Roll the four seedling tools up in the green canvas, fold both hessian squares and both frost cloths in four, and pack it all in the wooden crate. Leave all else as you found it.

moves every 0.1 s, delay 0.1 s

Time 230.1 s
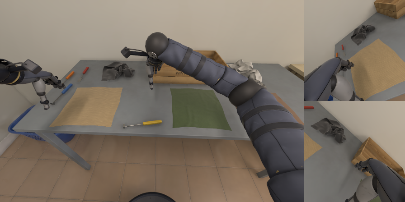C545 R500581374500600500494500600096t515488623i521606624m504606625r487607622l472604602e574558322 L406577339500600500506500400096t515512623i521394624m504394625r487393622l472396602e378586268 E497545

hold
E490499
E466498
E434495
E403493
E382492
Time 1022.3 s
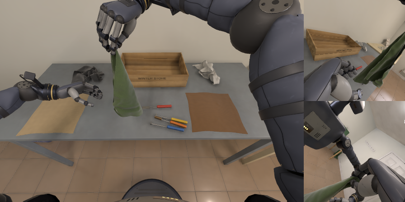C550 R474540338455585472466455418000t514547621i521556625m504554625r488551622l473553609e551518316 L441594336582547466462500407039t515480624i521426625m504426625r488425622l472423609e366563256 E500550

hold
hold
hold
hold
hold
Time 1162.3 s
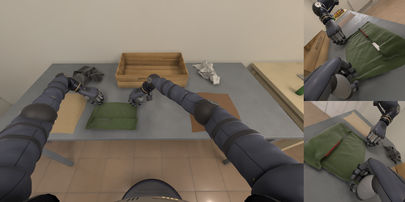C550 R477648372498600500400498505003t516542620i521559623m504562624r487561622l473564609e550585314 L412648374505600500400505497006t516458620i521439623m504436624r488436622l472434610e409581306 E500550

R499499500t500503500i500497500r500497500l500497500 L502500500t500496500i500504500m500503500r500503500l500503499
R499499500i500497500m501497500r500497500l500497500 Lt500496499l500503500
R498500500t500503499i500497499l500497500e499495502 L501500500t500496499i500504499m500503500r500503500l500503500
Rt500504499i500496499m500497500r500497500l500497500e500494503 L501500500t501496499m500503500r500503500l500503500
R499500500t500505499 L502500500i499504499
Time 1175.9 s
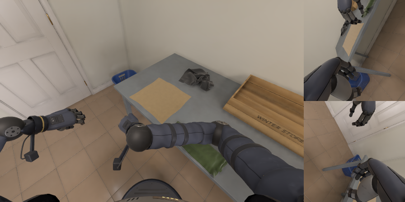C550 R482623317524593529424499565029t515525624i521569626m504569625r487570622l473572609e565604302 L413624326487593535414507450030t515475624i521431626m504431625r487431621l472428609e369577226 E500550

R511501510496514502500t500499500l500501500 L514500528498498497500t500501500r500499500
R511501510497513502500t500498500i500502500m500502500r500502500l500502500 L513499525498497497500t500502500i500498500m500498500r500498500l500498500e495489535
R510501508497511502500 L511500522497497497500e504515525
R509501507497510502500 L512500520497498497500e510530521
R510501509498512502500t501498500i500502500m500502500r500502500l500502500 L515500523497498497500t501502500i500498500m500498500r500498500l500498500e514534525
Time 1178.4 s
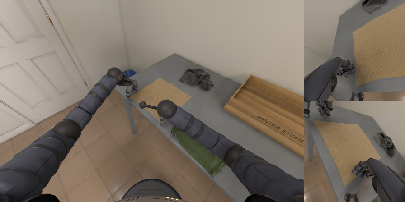C550 R516639341497599490525510596054t515512624i521582626m504581626r487582622l473585609e579615285 L469639387496599490459489409055t515488624i521418626m504418625r487418622l473415609e423600301 E500550

hold
R500505500 L500505499
R500511500 L501511498
R501516500 L501516498
R501517500 L501518498
R500513498 L499514497
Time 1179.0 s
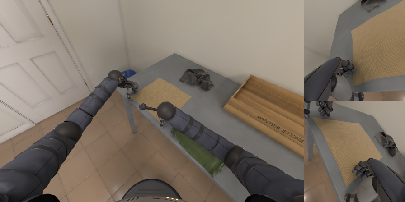C550 R517644341497599490525510596055t515512624i521582626m504581626r487582622l473585609e580617283 L469644387495599490459489409055t515488624i521418626m504418625r487418622l473415609e424602299 E500550

R497508497 L497508496
R493504494e498500500 L493503493
R489502490 L490502490
R488502488501500499500 L488502490501500499500
R488503487503500499500 L488503490503500498500
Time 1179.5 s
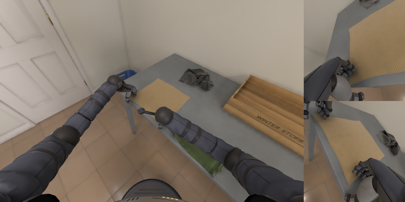C550 R513647338498600491525509596055t515512624i521582626m504582625r487582622l473585609e578618282 L466647383496600491459490409056t515488624i521418626m504418625r487418622l473415609e419605295 E500550

R487504487505499499500 L490504490505500498500
R487504487506499498500i500500499 L491504490506500497500m500501500
R488504488506500498500m501500499 L491504491506500497500
R490504489506500499500m501500500 L492503493505500497500
R492503491504500499500 L494503494504500498500
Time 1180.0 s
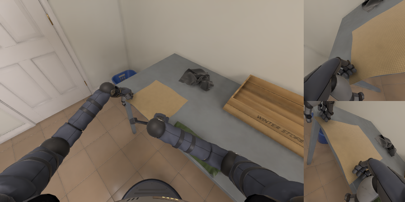C550 R507648332501600503525497597055t515512624i521582625m504582625r487582622l473585609e575620279 L461648379501600502459503409056t515488624i521418626m504418625r487418622l473415609e411609286 E500550

R494502494503500499500 L496503495503500499500
R497502497
Ri500500501 L499501500500500500500
hold
L500501500
Rm500498500
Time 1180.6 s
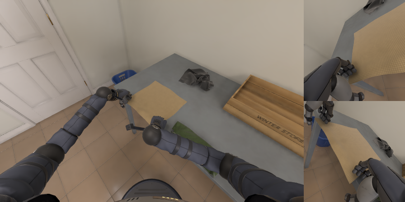C550 R505649330502600508525492596056t515512624i521582626m504583625r487582622l473585609e573621278 L459649377503600507459507409055t515488624i521418626m504418625r487418622l473415609e410610283 E500550

R499502499500500500500 L500501500500500500500
R499502499503500499500 L499502500503500498500
R498503499507500498500 L498503500507500496500
R497504500512500497500m500498501 L496503500511500495500
R496504501515500496500e500501499 L496503501515500494500m500501501
R495503502516500496500t500501500e499501500 L497503502516500493500
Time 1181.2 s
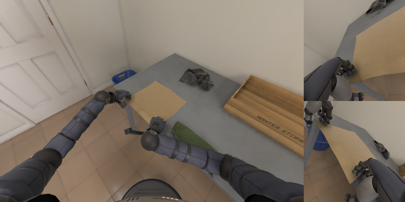C550 R505650330505598519525481595055t515512624i521582626m504581625r487582622l473585609e573622277 L459650378508598517459518411055t515488624i521418626m504419625r487418622l473415609e408613278 E500550

R496503502517500496500i500499500l500499500e497501499 L498503502516500492500t500498500i500501500m500501500r500503500l500503500
R497504502517500496500 L497503502516500492500t500499500m500500499r500501500l500501500
R497503503516500496500m500500499r500499500 L498503502515500493500m500501500r500502500l500502500
R497502503514500496500 L499503503514500494500m500499500r500499500l500499500
R498502505512500497500t500501500l500499500 L500503505512500495500t500499500m500501500r501500500l500500501
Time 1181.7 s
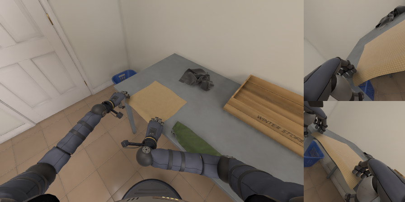C550 R503651333514585551522448582053t515512624i521581626m504580625r487582622l473584609e571623276 L458651380522585547464552422053t515488624i521419626m504420626r487420622l473418609e406617266 E500550

R499502507508500498500i500499500 L502503506508500496500i500501500m500500499r500499500l500499500
R501501508504500499500i500500499r500498500l500498500 L504501508504500498500i500501500r500501500l500502500
R505500511502500500500t500506500i500497500m500499500 L507499511t500494500i500503500m500501500
R509499514t500503500i500497500m500497500r500497500l500497500 L509498512t500497500i500503500m500503501r500503500l500502500
R506499509t500504500m500499500r500495500l500495500 L507498507500500500500t500496500m500501501r500503500l500503500
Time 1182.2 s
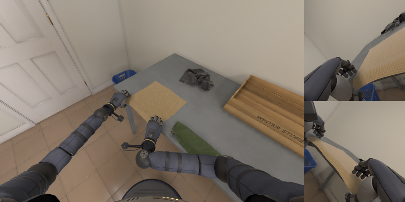C550 R503651337516579560520438576051t515514624i521580625m504580625r487580622l473582609e571622277 L460651384525579556467561428050t515486624i521420626m504420625r488420622l472418609e407616269 E500550

R502498501t501509499i500495499m500497500r500494500l500494500 L502498502t501491498i500506499m500503499r500507500l500507500
R500497498t500504500i500495500m500496500r500496500 L499497498t500499500i500502500m500502500l500505500
R500496497t500503500i500496500m500496500r500495500l500495500 L499496497t500496500i500503500m500503500r500505500l500505500
R500496497t499502500i500496500m500496500r500496500e501498503 L499497497t499500500i500502500r500503500
R500497497t500503500i500496500m500492500r500495500l500495500 L499497497t500497500i500505500m500509500r500505500l500504500
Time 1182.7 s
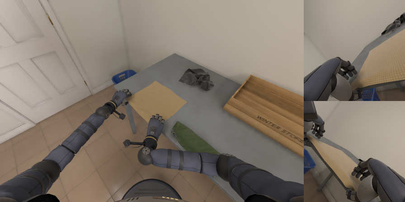C550 R505650339516579560520438576037t515522624i521573625m504574625r487572622l473573609e573621278 L461650386525579556467562428039t515479624i521426625m504425625r488428622l472426609e408617270 E500550

R500498497t500503500i500496500m500496500r500495500l500495500 L499498497t500497500i500505500m500505500r500505500l500505500
R500499497t500507500i500496500m500493500r500495500l500495500 L499498497t500493500i500508500m500507500r500505500l500505500
R499499497t500503500i500496500r500495500l500495500 L499499497t500492500i500505500m500505500r500505500l500505500
R499500497t500506500i500492500m500492500r500495500l500495500 L499500498i500505500m500509500r500505500l500506500
R499500497t500503500i500496500m500496500r500495500l500495500 L499500498i500505500m500505500r500505500l500506500
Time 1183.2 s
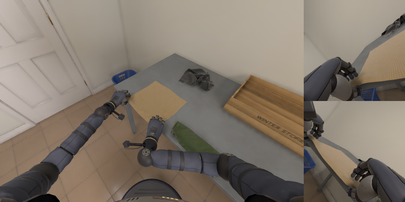C550 R505649337516579560520438576022t515528624i521566625m504565625r487564622l473566609e572621278 L460649384525579556467561428021t515471624i521435625m504435625r488436622l472433609e407617268 E500550

R499500497t500503500i500495500m500495500r500495500l500495500 L499500497t500497500i500505500m500505500r500505500l500506500
R499501497t500503500i500496500m500495500r500495500l500495500 L499501497i500505500m500505500r500505500l500505500
R499501497t500504500i500495500r500495500l500495500 L499501497t500497500i500505500m500505500r500505500l500506500
Rt500504500i500495500m500495500r500494500l500495500 L499500498t500496500i500505500m500506500r500505500l500506500
R500500498t500504500i500495500m500495500r500494500l500495500 L499500499i500506500m500506500r500505500l501506500
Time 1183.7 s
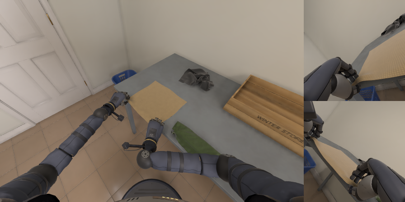C550 R504649336516579560520438576009t515533624i521558625m504557625r487556622l473557609e572622277 L460649383525579556467561428009t515467624i521443626m504443626r488444622l472443610e407617267 E500550

Rt500504500i500495500m500495500r500494500l500495500 Lt500496500i500506500m500506500r500505500l501506500
Rt500504500i500495500m500495500r500494500l500495500 Lt500495500i500507499m500506499r500505500l500505500
Rt500505500i500494500m500495500l500495500 Lt500495500i500507498m500505499r500505500
Rt500505500i500494499m500494499 Lt500494500
Rt500507500i500494498m500498499 Lt500494498i499504499m500502499
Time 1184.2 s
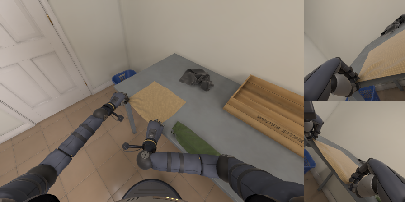C550 R504649336516579560520438576000t515537625i521552626m504552627r487547622l473550610e572622277 L460649382525579556467561428000t515464625i522448626m504451626r488451622l472451610e407617267 E500550

Rt500506499i500496499m500497499 Lt501485495i499509497m500505498
Rt501513495i499491497m500494497 Lt502478492i498513495m501507497r500501500
Rt502521492i498487495m500492496 Lt502476491i498514495m501507497
Rt502524490i498485494m501491496
hold
